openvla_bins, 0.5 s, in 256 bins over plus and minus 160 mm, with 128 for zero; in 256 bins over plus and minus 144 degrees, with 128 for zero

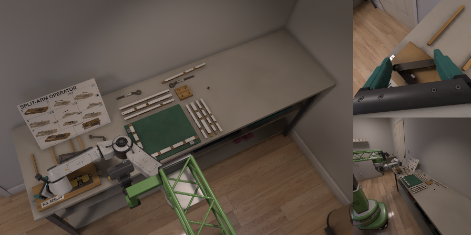R -695 362 1545, -72 19 66, 23 -84 49, 86. Base. Camera 2460, 4 -50 -86

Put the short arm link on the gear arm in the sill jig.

127 132 135 128 128 128 255 128 128 128
